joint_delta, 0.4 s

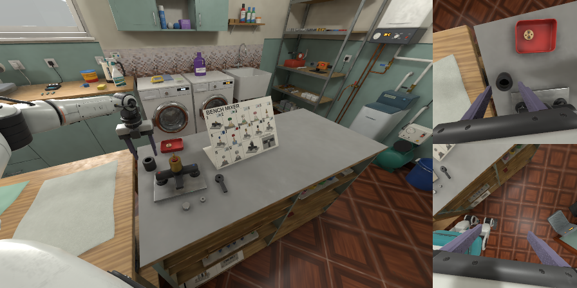R joints 10 132 23 108 -38 102 -150, 290 -332 431, 0 0 -100, 0 -100 0, 128. L joints 99 64 -114 64 -79 78 -139, 495 535 91, -1 -1 -100, 67 -74 0, 74. Torso joints 372. Base. Head 22 38. Camera 150 33 554, 73 30 -61, 38 -93 0

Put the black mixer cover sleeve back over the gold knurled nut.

L486499500498498483487500 B500500500 E499500
